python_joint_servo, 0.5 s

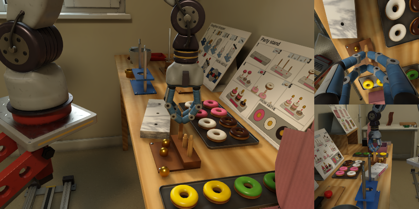R joints 61 20 129 0 30 -5, 483 -360 109, 0 -1 -100, 56 -83 1, 1, tips 18 -8 145, 18 9 145, -18 5 144, -18 -5 144. Torso joints 398. Base. Camera -20 -662 402, 72 56 -41, 62 -79 2
arm.servo_j([1.069, 0.347, 2.257, -0.009, 0.531, -0.087])
arm.gripper.move(0.001)
arm.move_thumb(0.018, -0.008, 0.145)
arm.move_index(0.018, 0.009, 0.145)
arm.move_middle(-0.018, 0.005, 0.144)
arm.move_ring(-0.018, -0.005, 0.144)
torso.move(0.398)
base.move(0.000, 0.000, 0.000)

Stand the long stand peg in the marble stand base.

arm.servo_j([1.053, 0.278, 2.247, -0.008, 0.612, -0.076])
arm.gripper.move(0.000)
arm.move_thumb(0.018, 0.001, 0.141)
arm.move_index(0.018, -0.006, 0.138)
arm.move_middle(-0.018, -0.008, 0.139)
arm.move_ring(-0.018, 0.008, 0.138)
